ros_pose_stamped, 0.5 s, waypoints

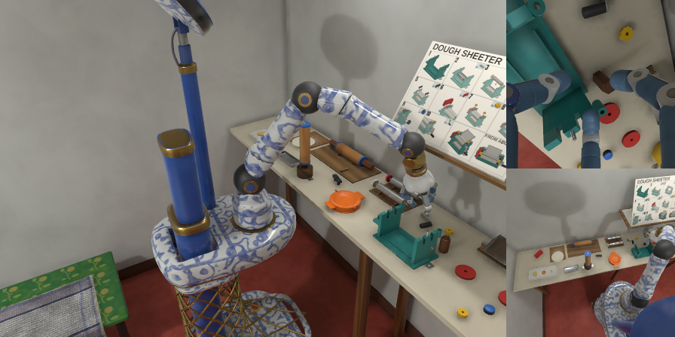R 537 -295 162, 34 0 -94, 57 -79 21, 41, tips 0 -29 146, 25 15 147, -25 15 147. Base. Camera -307 -1069 945, 29 81 -51, 92 -38 -7
pose: {position: {x: 0.5373, y: -0.2947, z: 0.1623}, orientation: {x: 0.932, y: 0.318, z: 0.163, w: 0.056}}
gripper: {position: 0.0414}
thumb: {thumb_x: 0.0000, thumb_y: -0.0287, thumb_z: 0.1464}
index: {index_x: 0.0246, index_y: 0.0145, index_z: 0.1468}
middle: {middle_x: -0.0248, middle_y: 0.0146, middle_z: 0.1469}
base: {forward: 0.0000, left: 0.0000, turn_left: 0.000}

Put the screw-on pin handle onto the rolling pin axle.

pose: {position: {x: 0.5795, y: -0.3626, z: 0.1242}, orientation: {x: 0.940, y: 0.289, z: 0.173, w: 0.054}}
gripper: {position: 0.0419}
thumb: {thumb_x: 0.0000, thumb_y: -0.0280, thumb_z: 0.1463}
index: {index_x: 0.0248, index_y: 0.0148, index_z: 0.1469}
middle: {middle_x: -0.0251, middle_y: 0.0149, middle_z: 0.1470}
base: {forward: -0.0001, left: 0.0000, turn_left: 0.000}
